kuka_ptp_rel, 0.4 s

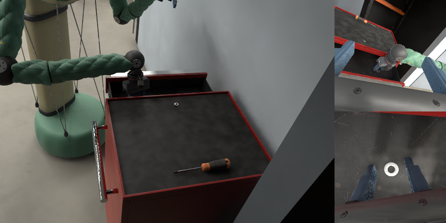R joints 30 44 -50 110 -146 91 76, 702 -262 870, 26 -13 -96, -46 -89 0, 45. L joints 2 17 -5 140 -114 60 -11, 578 89 1214, 53 -84 -7, -81 -53 26, 110. Torso joints 849. Camera 1215 -1139 1768, -28 69 -67, 86 49 14

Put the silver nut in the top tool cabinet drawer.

R: PTP_REL {A1 0.46, A2 0.16, A3 0.31, A4 0.83, A5 0.55, A6 1.01, A7 0.13}
